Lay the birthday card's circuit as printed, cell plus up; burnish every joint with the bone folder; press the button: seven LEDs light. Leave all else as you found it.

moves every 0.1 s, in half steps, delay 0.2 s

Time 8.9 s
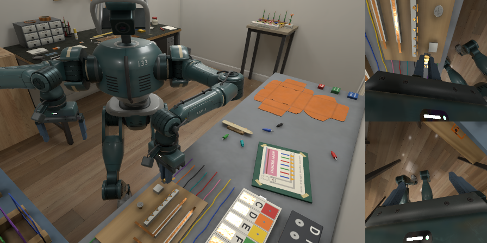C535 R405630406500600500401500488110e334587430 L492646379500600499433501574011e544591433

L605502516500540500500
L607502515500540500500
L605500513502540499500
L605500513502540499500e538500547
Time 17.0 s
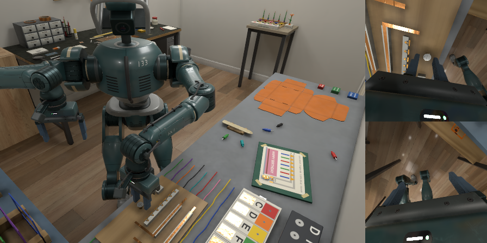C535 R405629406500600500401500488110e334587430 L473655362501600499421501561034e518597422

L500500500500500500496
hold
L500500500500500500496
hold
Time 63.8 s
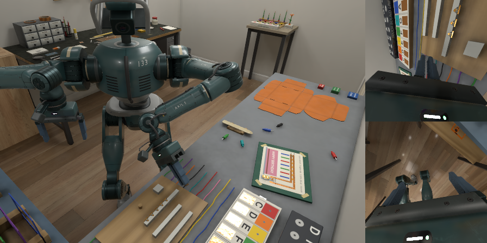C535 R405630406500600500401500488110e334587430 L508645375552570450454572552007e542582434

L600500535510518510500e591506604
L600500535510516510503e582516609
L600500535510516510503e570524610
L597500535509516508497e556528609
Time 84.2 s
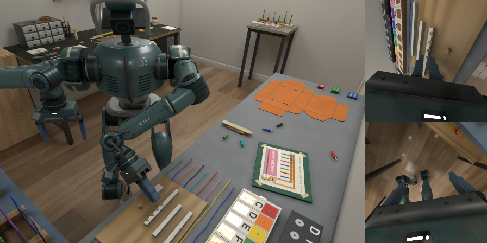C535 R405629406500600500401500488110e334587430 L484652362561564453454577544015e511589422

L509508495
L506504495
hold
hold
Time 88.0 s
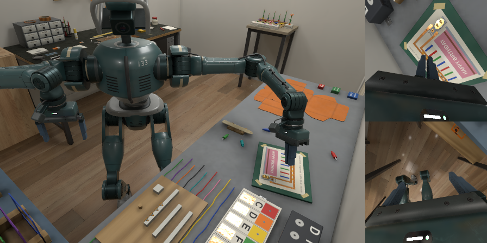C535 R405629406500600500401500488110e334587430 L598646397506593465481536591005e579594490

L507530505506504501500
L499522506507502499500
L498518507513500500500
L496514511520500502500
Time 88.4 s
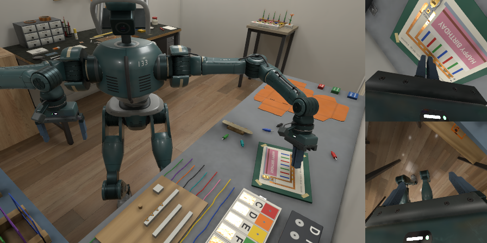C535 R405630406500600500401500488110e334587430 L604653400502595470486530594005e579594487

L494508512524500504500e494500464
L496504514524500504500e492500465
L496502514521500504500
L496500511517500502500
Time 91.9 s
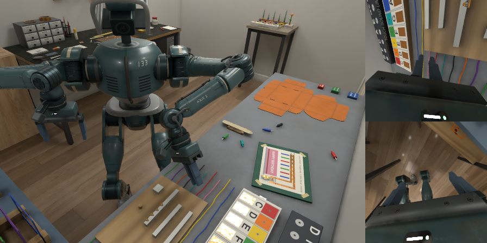C535 R405630406500600500401500488110e334587430 L512646373542579454453562563015e550578441

L404504467487486487500e382510446
L415508471488486489500
L429516475488486489500
L453520483492490491500
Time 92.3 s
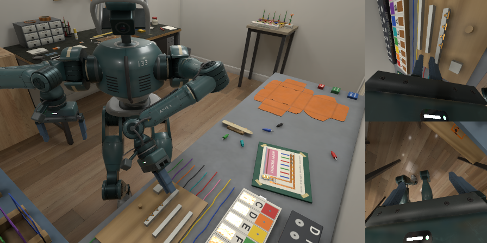C535 R405629406500600500401500488110e334587430 L492646365554570453453571552015e526580427

L475520492495494494500
L492514496
hold
L500500500
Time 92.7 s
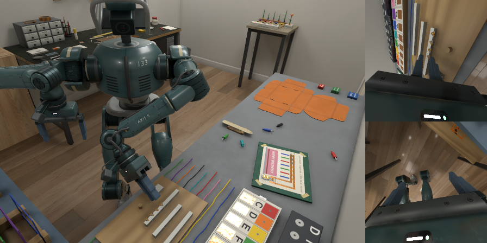C535 R405629406500600500401500488110e334587430 L483650362561564453454577545015e510586422

hold
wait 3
L507510499
L514520499
L516520497
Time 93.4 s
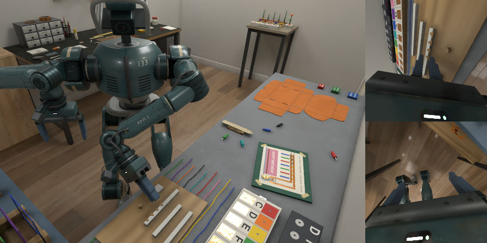C535 R405630406500600500401500488110e334587430 L483650362561564453454577545015e510586422

L512512496
L509506495
L509504495
hold
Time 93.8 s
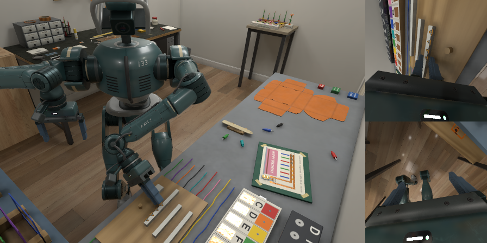C535 R405629406500600500401500488110e334587430 L486653362561564453454577545015e511588422

L502500499
hold
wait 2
L498496501
L498494501
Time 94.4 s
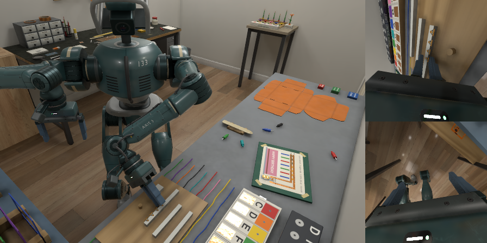C535 R405629406500600500401500488110e334587430 L487654361561564453454577545015e512588422

L500494500
L500492500
L500488500
L500478500
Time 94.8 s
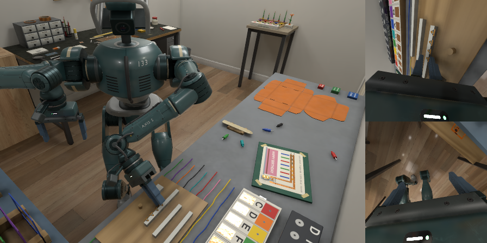C535 R405629406500600500401500488110e334587430 L487653361561564453454577545015e512588422

L504470502500500500497e505474506
L526470507503506503500
L552476517505510506500
L578486524508514509497
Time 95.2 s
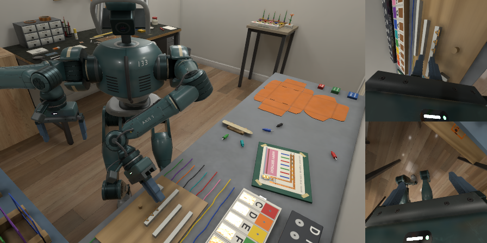C535 R405630406500600500401500488110e334587430 L487649361561564453454577545015e513585423

L593494530508516509500
L600500532508516509497e613482558
L602500531510516510500
L600500532510516510507
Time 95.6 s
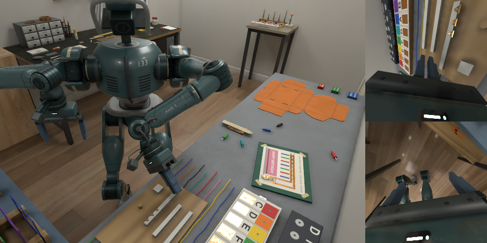C535 R405630406500600500401500488110e334587430 L502645366552570450454572553008e532580430

L602500534509516508500
L600500532509516508500e590508590
L602498531510516510500e578508594
L600498532512516508500e570516597
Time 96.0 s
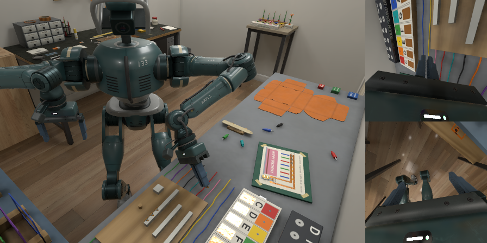C535 R405630406500600500401500488110e334587430 L523645373541576450457565563006e555579445

L599500534511518507500e565538597
L602500534511516507500e554544593
L603500533511516507500e539536584
L603500533511516507500e528530577
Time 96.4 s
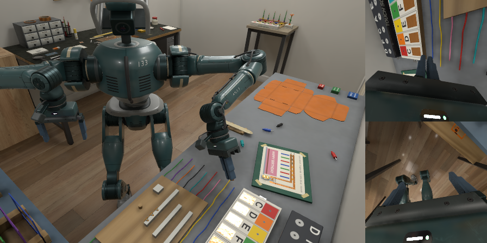C535 R405629406500600500401500488110e334587430 L544645380530582451461557573006e571583466

L602498534511516507500e520524566
L602500534512516506500
L600498532512518506500
L600500532512518506500
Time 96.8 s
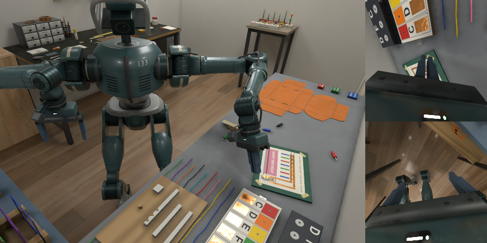C535 R405630406500600500401500488110e334587430 L566645387519587455467549581006e578590483

L600500532511516504500
L597504532511516504500
L592508531512518503500
L571520525512516503500
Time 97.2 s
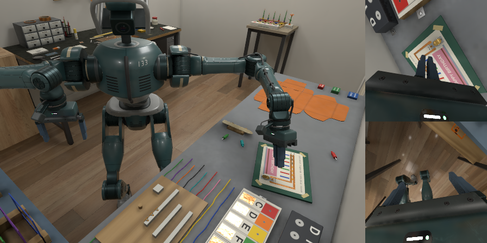C535 R405629406500600500401500488110e334587430 L587645394510592461476540588006e579594490

L545532515510512502500
L522534508507508502500
L507530505506504501500e498498488
L498522504508502501500e497494487
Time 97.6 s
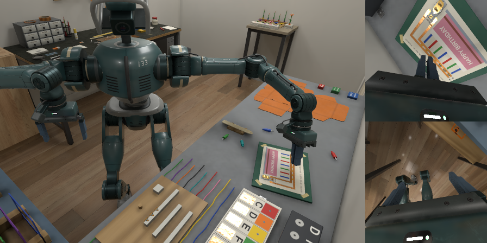C535 R405629406500600500401500488110e334587430 L603649399503595468485532594006e579594488

L497516505511500501500e496492483
L496512511520500502500
L497508512522500502500
L496506514524500504500
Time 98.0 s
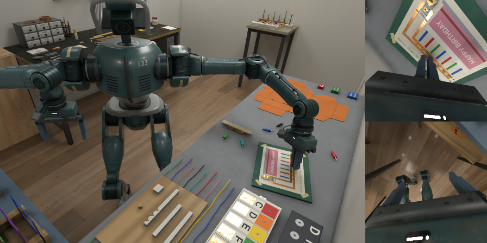C535 R405630406500600500401500488110e334587430 L603655401502597474486526596006e578594485

L496504514521500504500
L496506514520500502500e494504477
L497506512514500502500
L499508508508500501500
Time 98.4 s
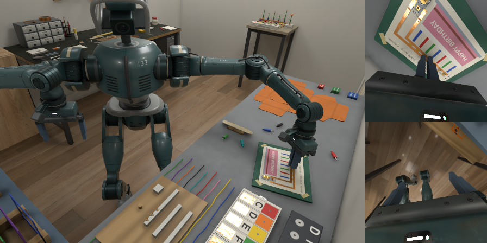C535 R405629406500600500401500488110e334587430 L603655403499599490486510598006e577592478

hold
L500508503
hold
hold
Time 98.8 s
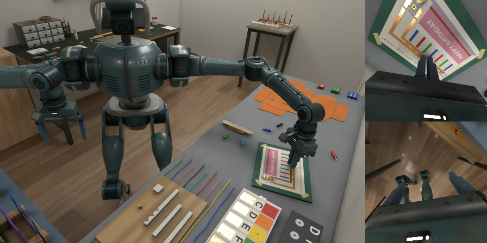C535 R405630406500600500401500488110e334587430 L602655404499600496486504599006e576592476

hold
hold
hold
L500500500
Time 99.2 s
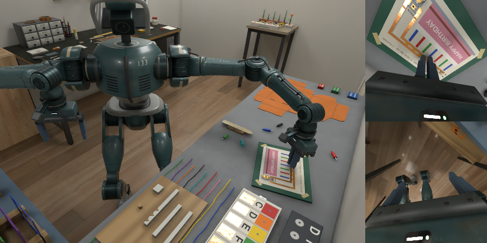C535 R405630406500600500401500488110e334587430 L602655405499600496486504599006e576592476

L500494500
L500488500
L500484500
L500488500
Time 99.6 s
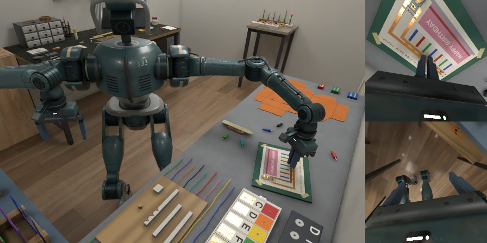C535 R405630406500600500401500488110e334587430 L602655405499600496486503599006e576592476

hold
hold
hold
hold
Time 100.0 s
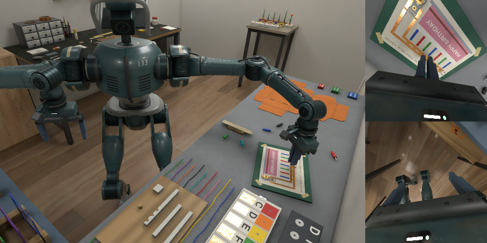C535 R405629406500600500401500488110e334587430 L602652405499600496486504599006e576592476

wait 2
L503500500501504502494
L505500503503512500500
L508500504503522500500
L511500504503528500500
L515500506504534499500
L516500507504538499500
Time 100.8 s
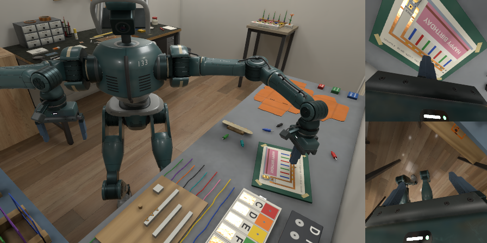C535 R405629406500600500401500488110e334587430 L603652405498600498494502600000e576592475

L516502507503538497500
L515502506503538497500
L517500505504540499500
L517500505504540499500e494494487
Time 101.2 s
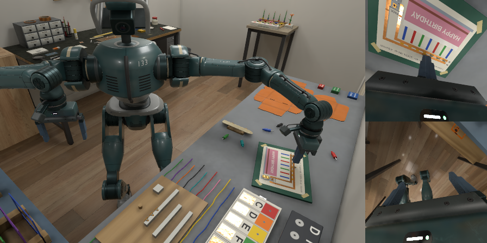C535 R405629406500600500401500488110e334587430 L607652406499600501521499598000e575592474

L515502506503538497500
L512504506502538496500
L508508504503540497500
L507510502505538496500
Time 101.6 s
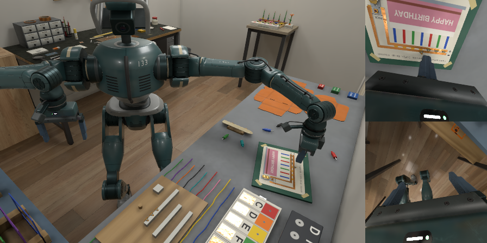C535 R405630406500600500401500488110e334587430 L610653408501600504548496588000e575592471

L504512502503534497500
L501512502502530496500
L501510502500522497500
L500506500502516499500
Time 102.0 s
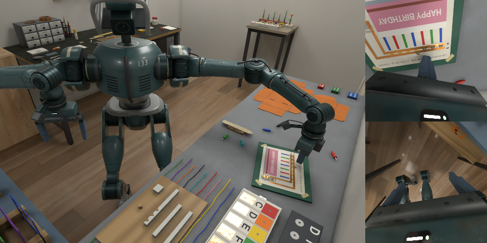C535 R405629406500600500401500488110e334587430 L611655408504600506570493571000e575593471

hold
L499502498500502500500
L500500500
hold
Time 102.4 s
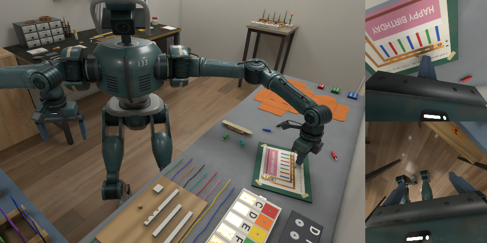C535 R405629406500600500401500488110e334587430 L611656408506600506578491562000e575593472

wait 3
L497504497
L493508495
L491508492
L489506493502500499500
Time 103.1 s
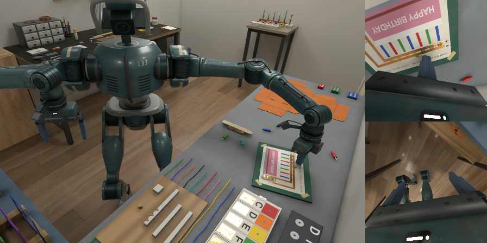C535 R405629406500600500401500488110e334587430 L611656408506600506578492562000e575593472

L489504493
L491502492
L490500490
L490500490
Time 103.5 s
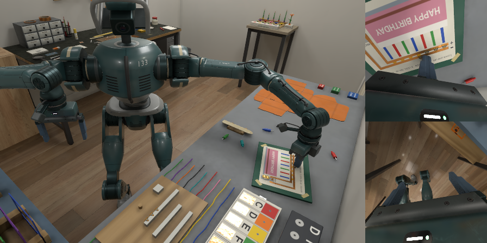C535 R405629406500600500401500488110e334587430 L609658407507600506578491562000e575594471

hold
hold
L500498500
L503494503
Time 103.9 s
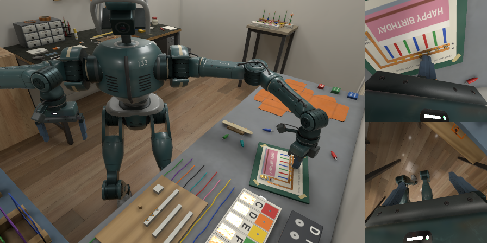C535 R405630406500600500401500488110e334587430 L608657405507600506578490562000e574593470

L508492507
L513492510
hold
L504498502
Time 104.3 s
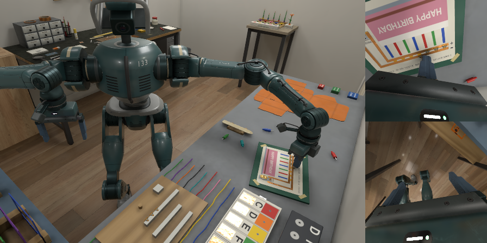C535 R405630406500600500401500488110e334587430 L608656406507600506578491562000e574593470

hold
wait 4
L494500499498506501540
L489500496497512503540
L483498491497518505540e499492506
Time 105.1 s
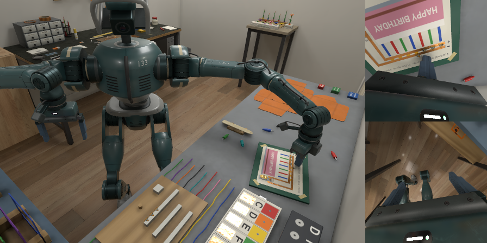C535 R405629406500600500401500488110e334587430 L610656407507600506578491562000e575593471

L476500486497524505540
L470500485496528508532
L472502487496528508500e504520505
L480502491498518504500e507544505
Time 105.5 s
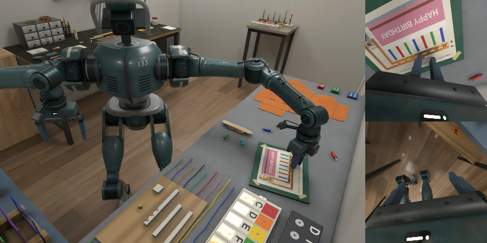C535 R405630406500600500401500488110e334587430 L606656405505600503585494552024e575592472

L490502498500508503500e505546509
L497500503e504526505
L497498500
L496500498499502498500
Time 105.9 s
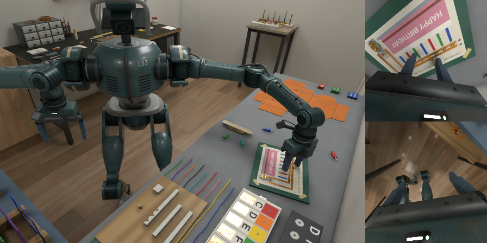C535 R405629406500600500401500488110e334587430 L602656403501600501592498539047e576599473

L496500498
hold
hold
L498500501
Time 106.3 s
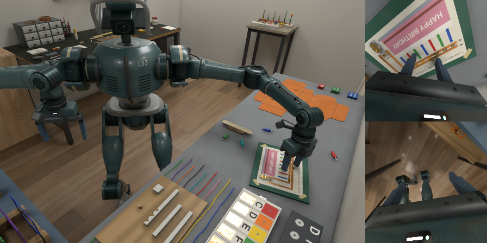C535 R405630406500600500401500488110e334587430 L601656403502600501592498538047e576600473

hold
hold
hold
L502504499
L502508499
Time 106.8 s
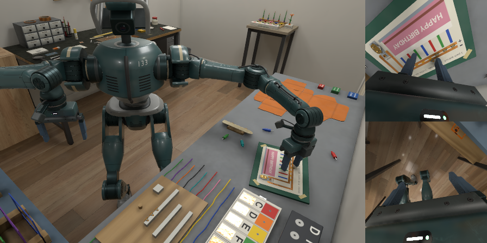C535 R405630406500600500401500488110e334587430 L601656403502600501592498538047e576600474

Re500500500 L502512499e500494500
L503510500e498492501
L503508500
L501510502
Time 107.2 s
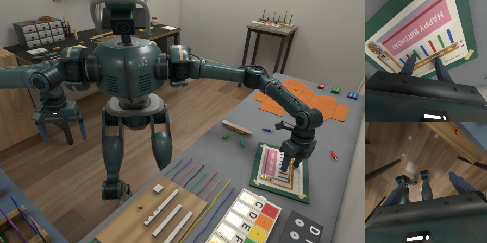C535 R405629406500600500401500488110e334587430 L601657403502600501592498538048e576600473

hold
hold
L501510502502500499495
hold
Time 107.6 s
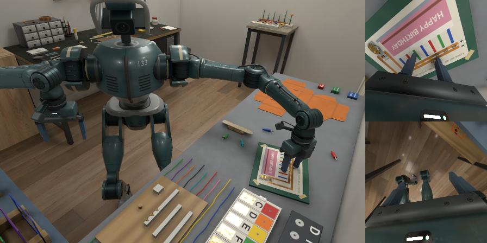C535 R405629406500600500401500488110e334587430 L601658403501600500592499538047e576599473

L504510502502500499495
L504510502502500499495
hold
hold
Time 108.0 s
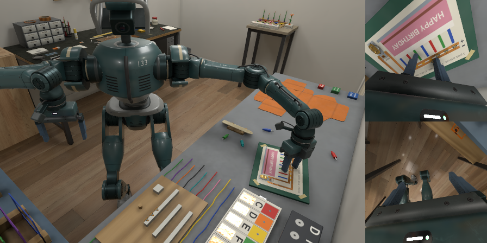C535 R405630406500600500401500488110e334587430 L601658403501600500592499538038e576599473

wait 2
L503502503
L503494503
L501488502
L500484500
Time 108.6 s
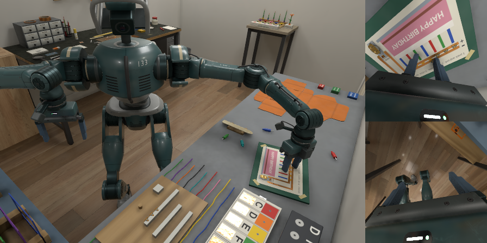C535 R405630406500600500401500488110e334587430 L601658403501600500592499538038e576599473

hold
hold
hold
L499500498
